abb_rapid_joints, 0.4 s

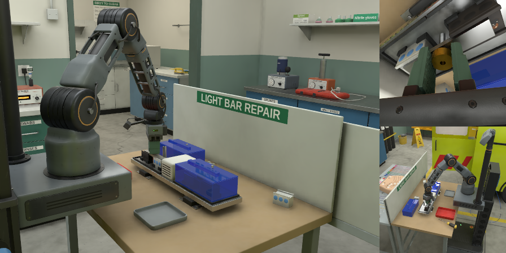R joints -31 39 108 0 33 -126, 437 224 96, 0 0 -100, 40 91 0, 23. Torso joints 581. Base. Camera -241 -951 513, 57 79 -23, 81 -58 2
MoveAbsJ [-30.5,38.9,108.0,0.3,33.1,-125.9], vmax, fine, tool0;
g_MoveTo 23.4;
Set_torso [581.4];
Set_base [0.0,0.0,0.0];

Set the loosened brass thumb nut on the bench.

MoveAbsJ [-30.6,38.9,108.0,-0.2,32.8,-167.5], vmax, fine, tool0;
g_MoveTo 18.5;
Set_base [0.2,0.0,0.0];
